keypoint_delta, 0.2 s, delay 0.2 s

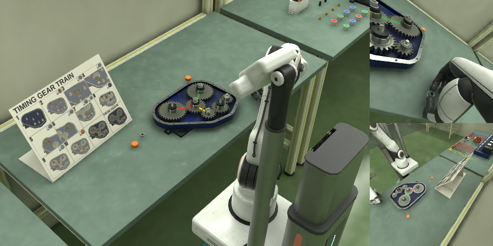R 318 1323 1601, 0 100 1, -56 -1 83, 4, tips 24 47 155, 25 83 157, 9 62 105, -14 57 93, -30 55 84. Base. Camera 1322, 0 67 74, 100 0 0

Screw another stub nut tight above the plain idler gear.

R496472498499501503502501494t501508496i502492495m500500493r500500494l501501494 B500500500
